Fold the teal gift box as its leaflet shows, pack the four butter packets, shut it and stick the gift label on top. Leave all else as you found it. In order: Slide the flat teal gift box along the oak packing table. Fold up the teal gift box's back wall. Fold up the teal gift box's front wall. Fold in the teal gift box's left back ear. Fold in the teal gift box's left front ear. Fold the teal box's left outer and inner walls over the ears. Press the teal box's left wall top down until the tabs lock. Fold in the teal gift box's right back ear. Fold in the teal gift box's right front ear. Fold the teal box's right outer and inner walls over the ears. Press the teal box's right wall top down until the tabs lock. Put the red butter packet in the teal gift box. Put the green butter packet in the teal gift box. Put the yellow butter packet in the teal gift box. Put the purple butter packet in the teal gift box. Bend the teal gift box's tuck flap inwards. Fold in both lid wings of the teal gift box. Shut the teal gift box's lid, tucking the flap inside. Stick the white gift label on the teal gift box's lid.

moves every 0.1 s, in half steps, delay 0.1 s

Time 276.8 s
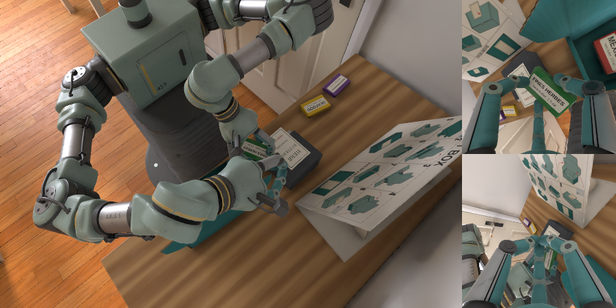C564 R514629304568556548454583468000t500493646i506505647m493505646e412627288 L504665330545586477421526444048t500536647i522487644m470481647e532608387

L366512419500544500500i500500499e413526423
L369516416500544500500t500492498i502499500m507510497
L374520410499544502500t500493498i502499501m506509497
L382524401499544502500i502499501
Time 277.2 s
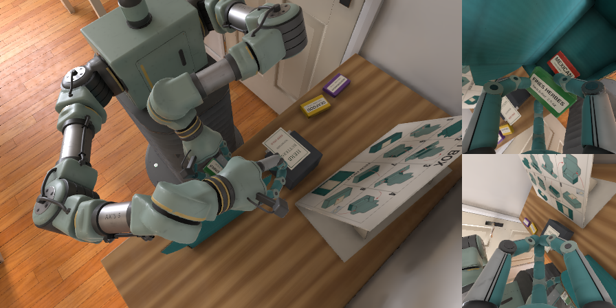C564 R514630304568555548454583468000t500493646i506505647m493505646e412627288 L481668316537587467410526466047t500536647i521488643m470481647e517610373

L407522415499536502500t500492498i500500501m507510497
L445514447t500491498i499501500m508511497
L479504479i498501499m509511497
hold
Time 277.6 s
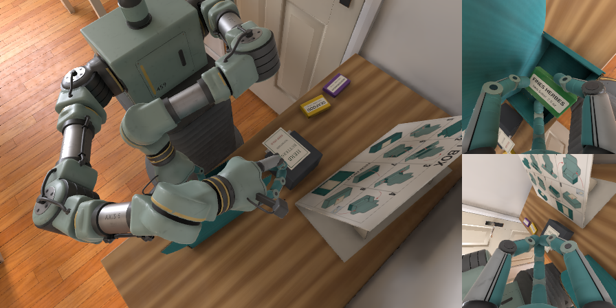C564 R514629304568555548454583469000t500493646i506505647m493505646e412627288 L463672301529587460404525486048t500536647i522488644m469482646e504616365

L500498503499502502500m508510497
Li501500500
Lt500492498m507510497
Li501499501
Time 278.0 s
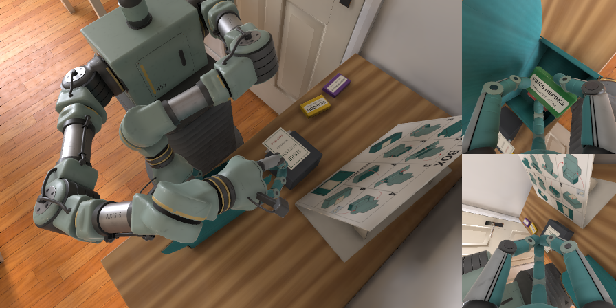C564 R514629304568556548454583468000t500493646i506505647m493505646e412627288 L463672300528587459404525486047t500536647i521488644m470482647e504616365

hold
L503496505
hold
L503496505
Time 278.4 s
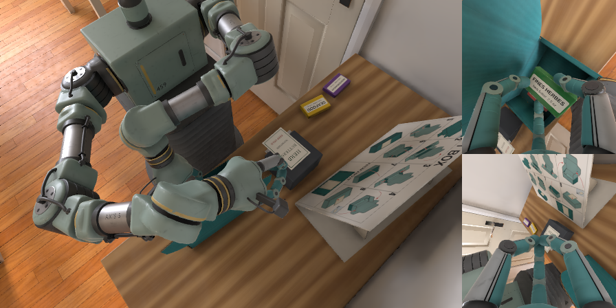C564 R514629304568555548454583468000t500493646i506505647m493505646e412627288 L463672301528587459404525487048t500536647i522487644m469482647e504616365

hold
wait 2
L502520504496500505500
L503544505491498511500e534552495
L505564504490498515500
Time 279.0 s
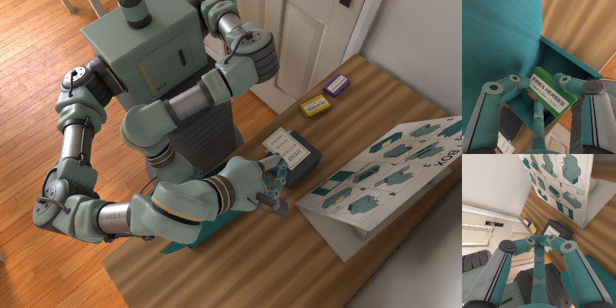C564 R514629304568555548454583468000t500493646i506505647m493505646e412627288 L463673301527587458404523486048t500536647i522487644m469482647e506619365

L506568502488498516500
L507566498491500513500
L508564497492500509500
L507552495
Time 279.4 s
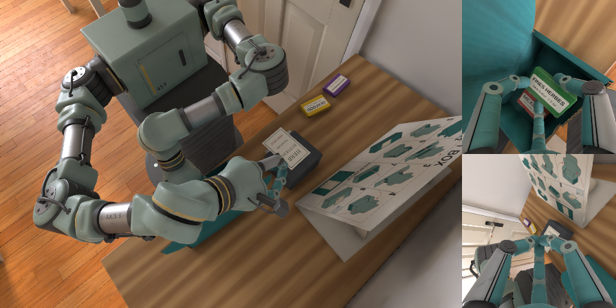C564 R514630304568556548454583468000t500493646i506505647m493505646e412627288 L464684300521586454402515484048t500536647i522487644m469482647e512627364

L507540495t500494499m505507499
L503522497t500498500m502502500
Lt500501500i501500500m499500500
Lt500502500i502499500m498499500
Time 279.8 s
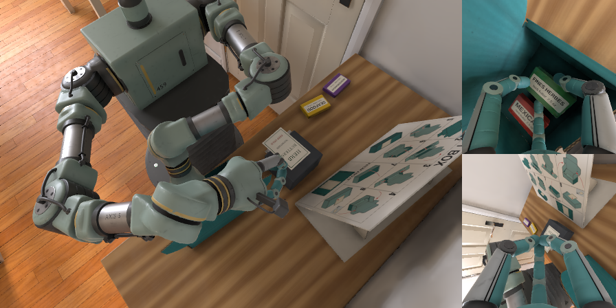C564 R514629304568555548454583468000t500493646i506505647m493505646e412627288 L465691299519586452402513484049t500537647i522487644m470481647e513633363

Lt500503499i504498500m496499499
Lt500503499i504497500m495498499
Lt500508500i513493502m489496500
Lt500505500i512493502m488495501
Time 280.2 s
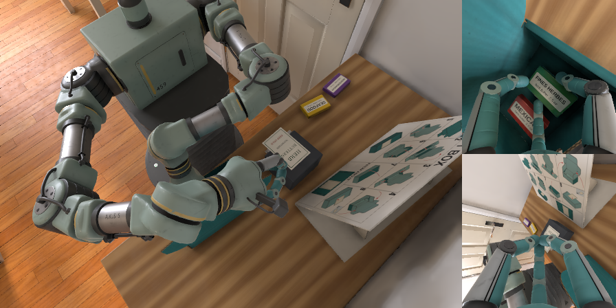C564 R514629304568555548454583468000t500493646i506505647m493505646e412627288 L465692299519586452402513484054t500540646i525486644m470481646e513633363

L502500504t500502500i510494501m487495500
Li505497500m488496500
Li503498500
hold
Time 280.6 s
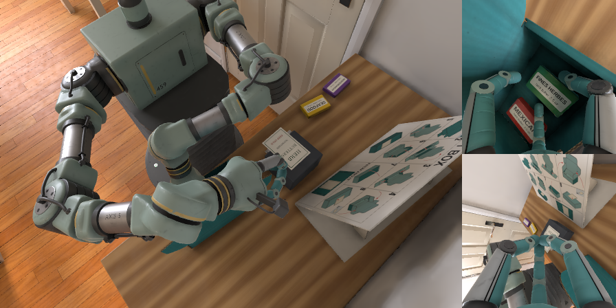C564 R514630304568555548454583468000t500493646i506505647m493505646e412627288 L465692299519586452402513484073t500544646i537479646m460477646e513633363

hold
Lm495499501
hold
L500488503m496499501
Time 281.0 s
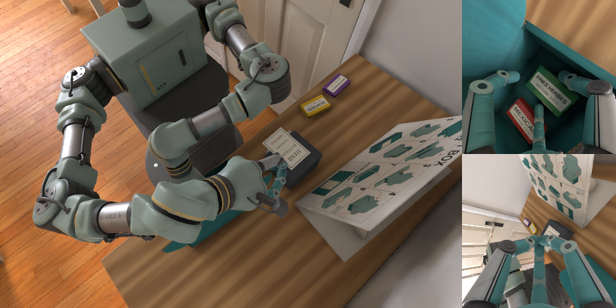C564 R514629304568555548454583468000t500493646i506505647m493505646e412627288 L465692299519586452402513484075t500544646i538478646m458476646e513633364

L498460506m497500501
L495428509500502500500m498500501
L491402513503502497500m504502500e489440509
L503402527504496495500t500503500i503498500m503501500
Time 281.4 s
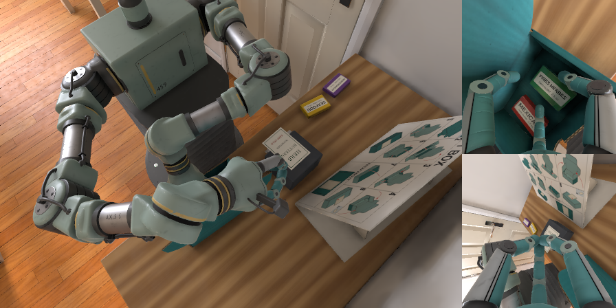C564 R514630304568555548454583469000t500493646i506505647m493505646e412627288 L465683300519586452402513485076t500544646i538478646m456476647e513627365

L538422554504480493500
L574446580502464491500
L599462596502454491500
L608472604502450491500e558456552
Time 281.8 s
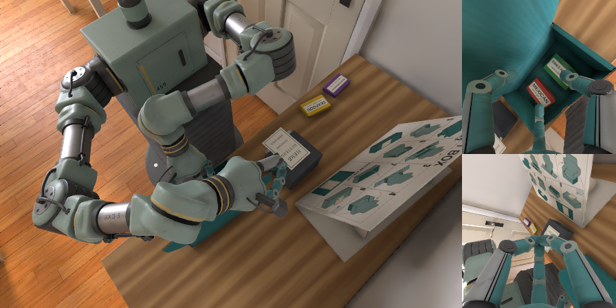C564 R514629304568555548454583469000t500493646i506505647m493505646e412627288 L472673308528586457405517473078t500547646i540476646m458477647e515619368

L610478605502450491500e558462555
L610484605502448491500e560470557
L610488605503448490500e558472561
L613490605505448491500e559476564
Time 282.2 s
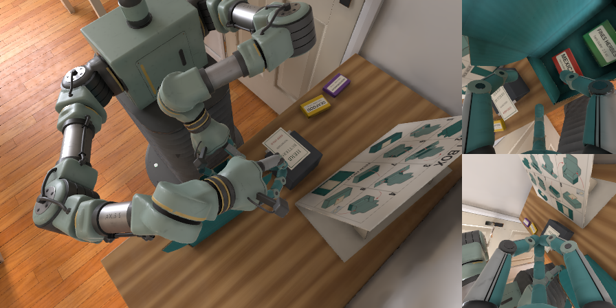C564 R514629304568555548454583468000t500493646i506505647m493505646e412627288 L491669326543584467417522448078t500547646i541476646m458477647e525611378

L613494605505450491500e559480567
L613494605502450491500e559484569
L611498607502450491500e559490572
L610500605502450491500e557494575
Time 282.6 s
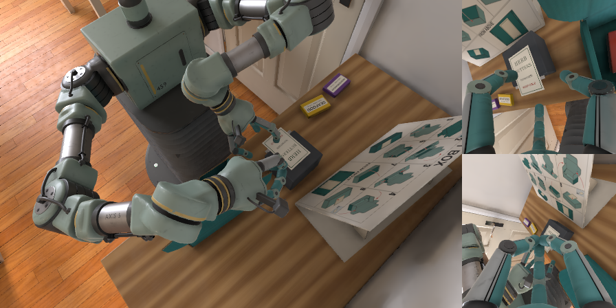C564 R514629304568555548454583468000t500493646i506505647m493505646e412627288 L512669345555582485440527425078t500547646i541476646m458477647e537607392

L611504604503448490500e557498578
L611506604503448490500e553498583
L611508604503450490500e546490587
L611512604502450491500e544492590
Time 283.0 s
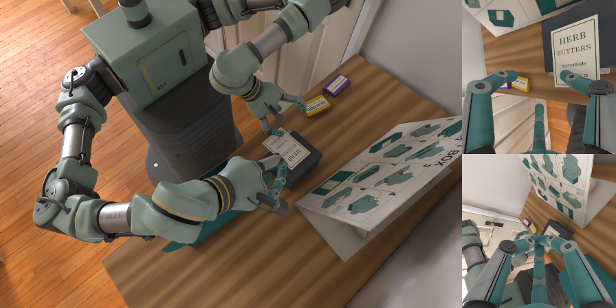C564 R514630304568555548454583468000t500493646i506505647m493505646e412627288 L531670363561579503465530411078t500547646i541476646m458477647e546606406

L611514604502450491500e541500591
L611520604502450491500
L611524601502450491500
L597524589502456491500
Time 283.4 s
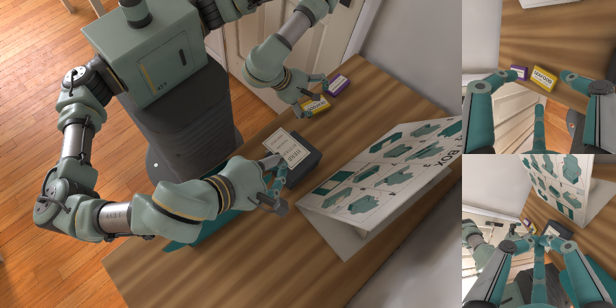C564 R514629304568556548454583468000t500493646i506505647m493505646e412628288 L550673380561576522494532406078t500547646i541476646m458477647e553606421

L563516559502470494500
hold
L505500510
hold
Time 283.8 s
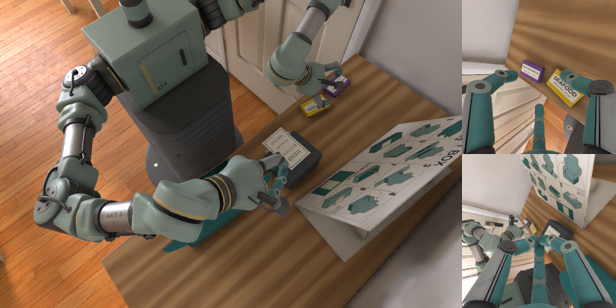C564 R515629305568556548454583468000t500493646i506505647m493505646e412627288 L558675388559575531507533406078t500547646i541476646m458477647e555608428

hold
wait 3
L497498497
hold
hold
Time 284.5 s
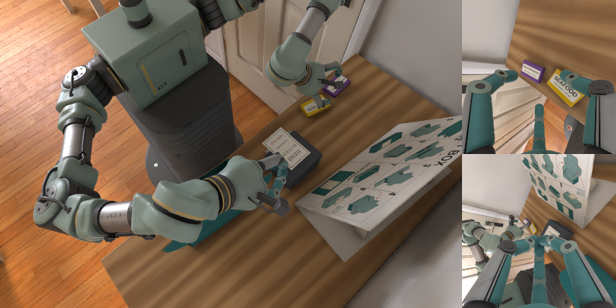C564 R514629305568556548454583468000t500493646i506505647m493505646e412627288 L558675388559574531507533406078t500547646i541476646m458477647e555608427

hold
hold
L496534499
L493568496
L493580496
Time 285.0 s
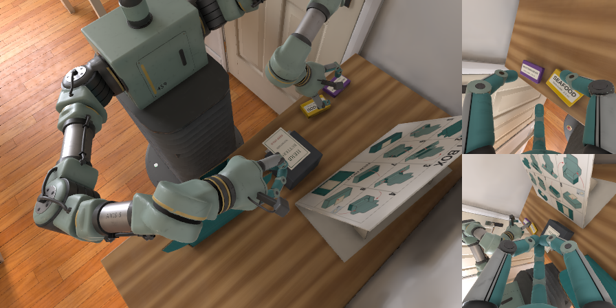C564 R514629305568556548454583468000t500493646i506505647m493505646e412627288 L558676387559574531507533406078t500547646i541476646m458477647e555609427

L496568499
L497552500
L497544503
L497530503
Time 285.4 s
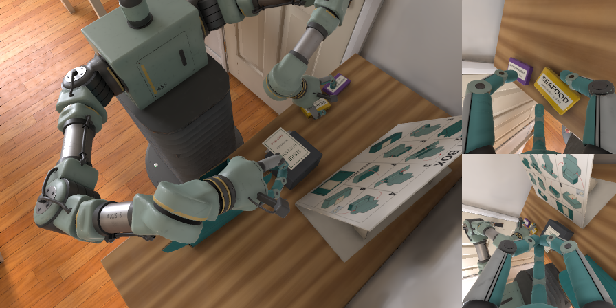C564 R514630304568556548454583468000t500493646i506505647m493505646e412627288 L557689387559574531507534406078t500547646i541476646m458477647e558617422

hold
hold
Lt500496500i497502500m504502500
Lt500488500i490506500m510506500
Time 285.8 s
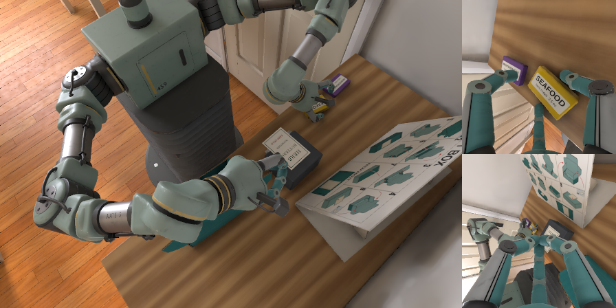C564 R514629304568556548454583468000t500493646i506505647m493505646e412627288 L557693387559574531507534406078t500547646i541476646m459476647e559620421

Lt500488500m510506500
Lt500497500i497502500m503502500
Lt500497499i495503499m505503498
Lt500494498i492505498m509506497
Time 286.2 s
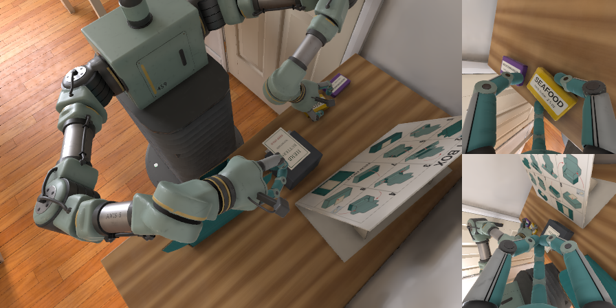C564 R514629304568556548454583468000t500493646i506505647m493505646e412627288 L557693387559574531507533406061t500538647i533481646m466480647e559620421

Lt500491498i489506498m512507497
Lm510507498
Lt500490498i494504498m509509497
Lt500489498
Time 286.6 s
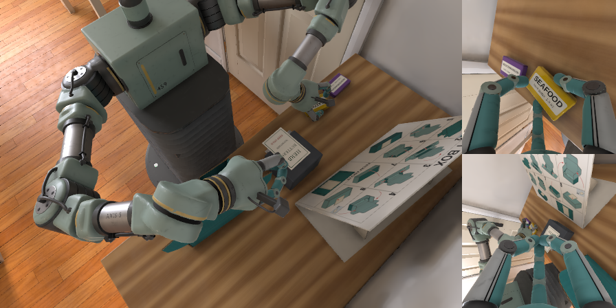C564 R514629305568556548454583468000t500493646i506505647m493505646e412627288 L557693387559574531507533406048t500535646i522487644m471480646e559620421

Lt500490498m508510497
Lm508511497
hold
L499486502t500492498i501499501m507511498
L499468502m506511498
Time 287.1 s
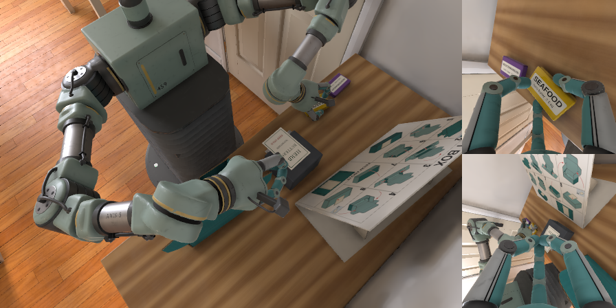C564 R514629305568556548454583468000t500493646i506505647m493505646e412627288 L557693387559574531507534406046t500535646i521488643m471480646e559620421

L491436492500502500500e489466504
L476402479
L451388455500514500500t500493498i501499500m507510497
L426396433500530500500m506510497
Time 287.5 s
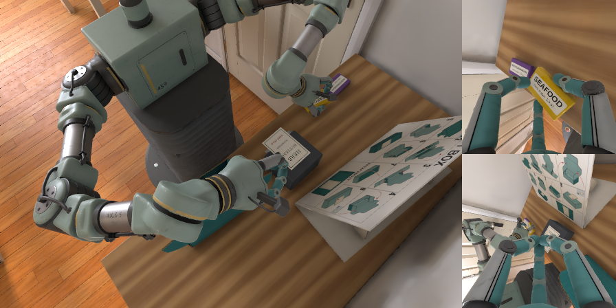C564 R515629305568556548454583468000t500493646i506505647m493505646e412627288 L554680384560575529505533406048t500535646i522487644m470481647e555611421

L406420416500548500500i502499500
L394444406500558500500i501500500m507510497
L388464401500562500500t500491498i498501500m509511497
L387476398500562500500e441486409
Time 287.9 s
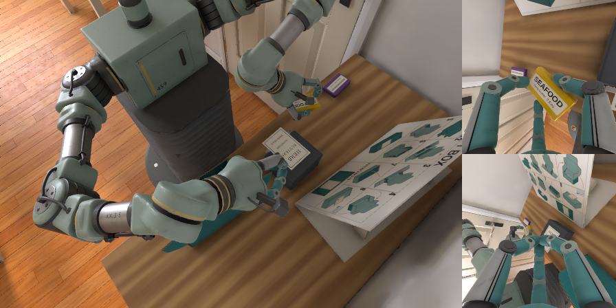C564 R514629304568556548454583468000t500493646i506505647m493505646e412627288 L538669368566574510477533409049t500535646i523487644m469481647e545602409

L386486396500562500500e442496411
L387494395500562500500e442504414
L387498395500562500500m508511497e443508419
L389502396499562502500t500492498i501499500m507510497
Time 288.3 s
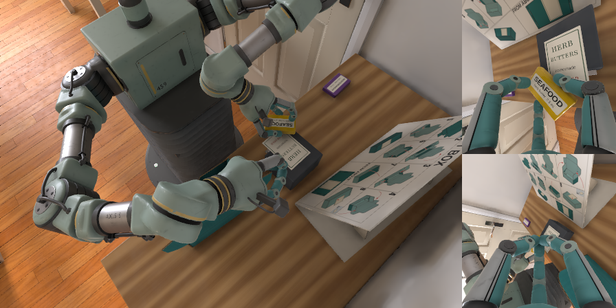C564 R514629304568556548454583468000t500493646i506505647m493505646e412627288 L522667352566574490450534420047t500535646i521488644m469481647e538601398

L389504396499562502500t500493498i502499500m506510497
L389508396499562502500i503499501m506509498
L389510396499562502500
L389510396500562500500t500491498i500501500m508510497
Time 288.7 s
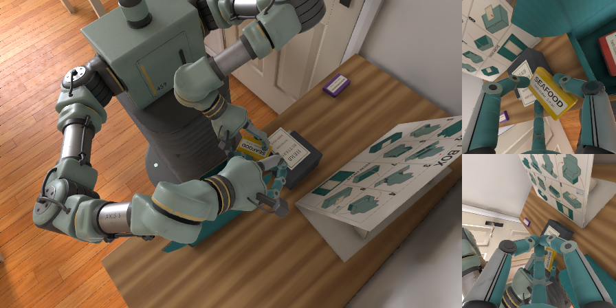C564 R514629304568555548454583468000t500493646i506505647m493505646e412627288 L500669331557575465423534446049t500535646i523487645m469481647e525603383

L390510398497562500500i498501499m509511497e458538445
L392508396497562500500e459544446
L410506415499552502500e473542458
L445502447
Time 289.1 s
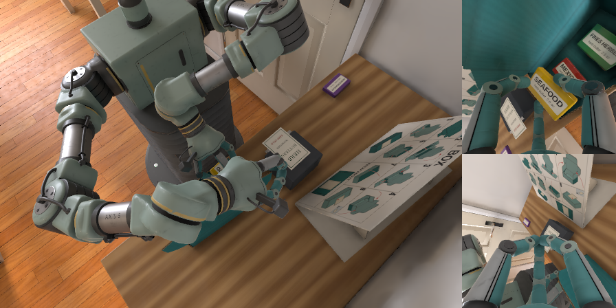C564 R514629304568555548454583468000t500493646i506505647m493505646e412627288 L482671313542574448409534475048t500535647i521488644m469481647e518609374

L476498479500516500500t500492498i501499500m507510497
hold
L500496503497502500500t500493498i502499501m507509497
hold
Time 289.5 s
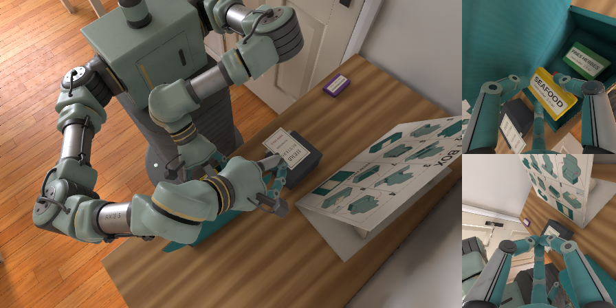C564 R514629304568555548454583468000t500493646i506505647m493505646e412627288 L479671310538574445408534482049t500535647i522487644m469481647e517610373

Lt500491498i499500500m508510497
Lm509511497
hold
Li499501500
L502496504t500492498m508510497
L503496505i501500500m507510497
Lt500493498m506509497
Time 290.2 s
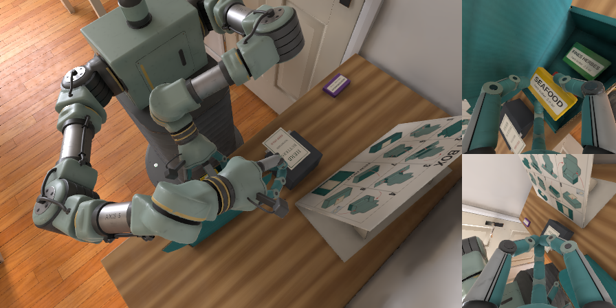C564 R514629304568555548454583468000t500493646i506505647m493505646e412627288 L479671310538574445408533481048t500535647i521487644m469481647e517610373

Li502499501m506509498
hold
Lt500492498i501500500m508509497
Li499500499
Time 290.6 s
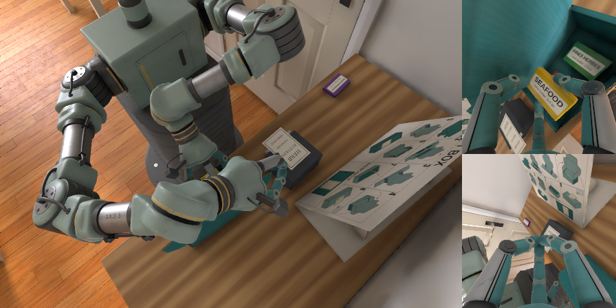C564 R514629304568555548454583468000t500493646i506505647m493505646e412627288 L479671310538574445408533481050t500535647i523487645m468482647e518610374

L500502503501500498500
L499522504508500491500i499500500
L500546506514498481500t500491498i499501500m509510497
L502566501514498481500
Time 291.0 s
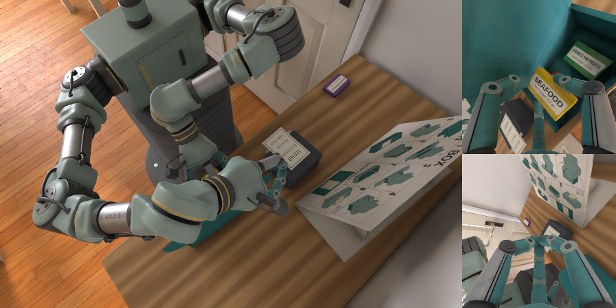C564 R514629304568555548454583468000t500493646i506505647m493505646e412627288 L479672310539574445408535482049t500535647i522487644m468482647e517610373

L504572495510500485500
L507562492505500491500t500492498
L508546494t500494498i501500500m506507498
L505524497t500498499i501500500m502502499
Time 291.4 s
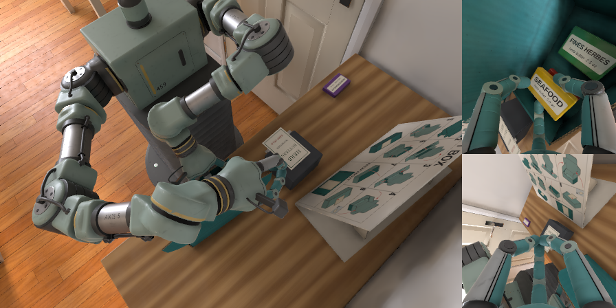C564 R514630304568555548454583469000t500493646i506505647m493505646e412627288 L480685310547574451412545484048t500535647i521488644m468482647e511615368

Lt500501500m499500500
L499500502t500502500i502499500m498499500
Lt500503500i503498500m497499500
Lt500504500i504497500m497498500
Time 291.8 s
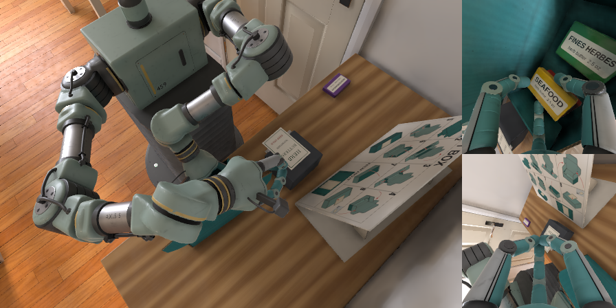C564 R514629304568555548454583468000t500493646i506505647m493505646e412627288 L481687309547573451412545484052t500537647i522488644m467480647e511616367

Lt500507500i512492502m493496500
Li512493502m496498500
Lt500503500i510494502m498499500
Li506497501
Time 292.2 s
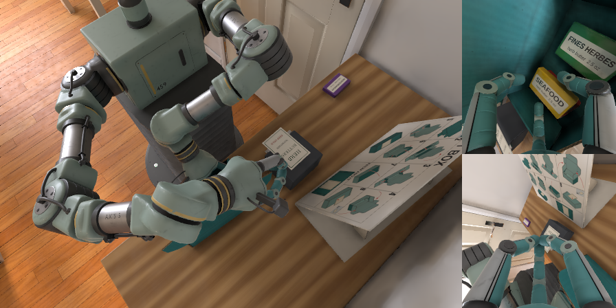C564 R514629304568555548454583468000t500493646i506505647m493505646e412627288 L481687309547573451412545484069t500544647i534480646m461477647e511616367

hold
hold
L499476507
L497452510
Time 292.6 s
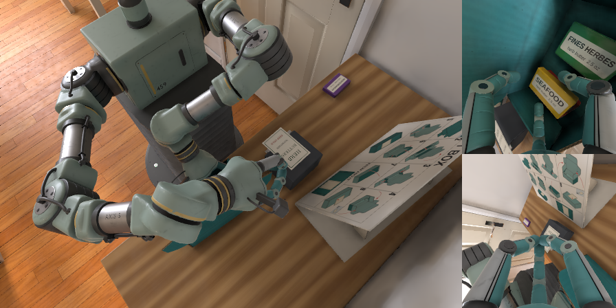C564 R514629304568555548454583468000t500493646i506505647m493505646e412627288 L481687309547573451412545484072t500544647i538478647m461477647e511616367

L493430515497500503500
L497422521496498505500t500503500i503498500m498499500e519462527
L531432550496482505500
L570448581495464503500
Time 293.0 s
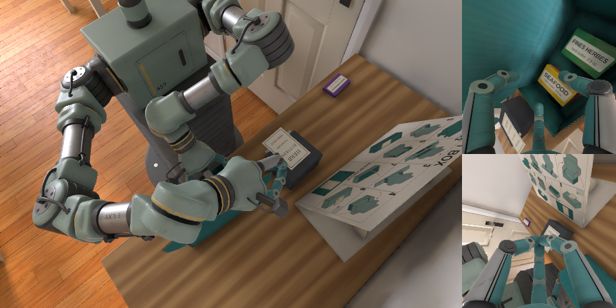C564 R514629304568555548454583468000t500493646i506505647m493505646e412627288 L480677311546574450412544483074t500545647i539478647m461477647e511610370

L601462603496448502500
L612472612496442502500
L616478616497440500500m499500500
L615482618496438499500e566482565
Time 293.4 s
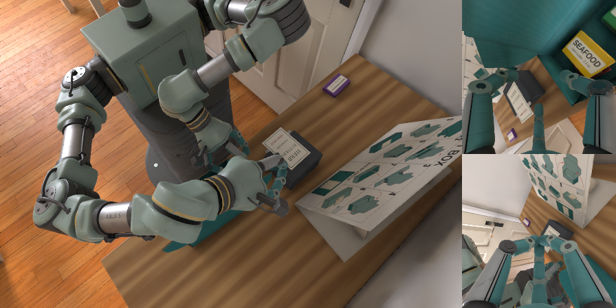C564 R514629304568555548454583468000t500493646i506505647m493505646e412627288 L496670328557573463419542458077t500547647i540477647m460477647e519603379

L615486618496438499500
L615490618496438499500
L618494617497440500500
L618496617497440500500
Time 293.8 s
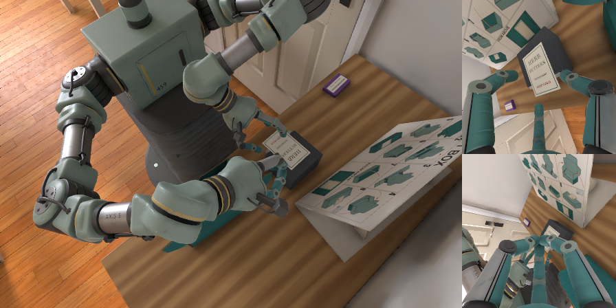C564 R514629304568555548454583468000t500493646i506505647m493505646e412628288 L518668350567572485442540429078t500547647i540477647m459477647e533600394

L618498617497440500500
L618500617497440500500e573512600
L618502617496440499500e570518605
L618506617496440499500
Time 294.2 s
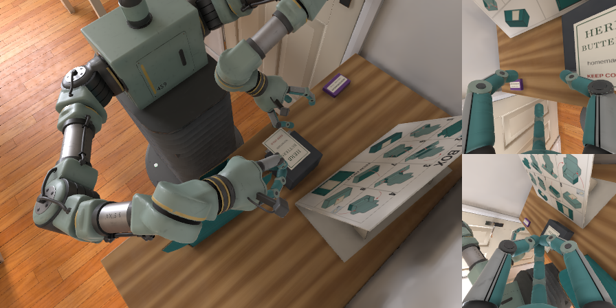C564 R514629304568555548454583468000t500493646i506505647m493505646e412627288 L538669369568573508469538413078t500547647i540477647m459477647e545601411

L618508615496440499500
L618512615497440500500
L618514615494440500500
L616518616496440499500
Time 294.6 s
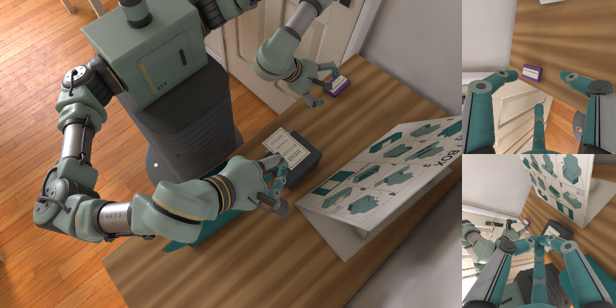C564 R514629304568556548454583468000t500493646i506505647m493505646e412627288 L556670386563573526497536407078t500547647i540477647m459477647e552603425

L616522616496440499500
L610524608497444500500
L578518578497460500500
L540510542
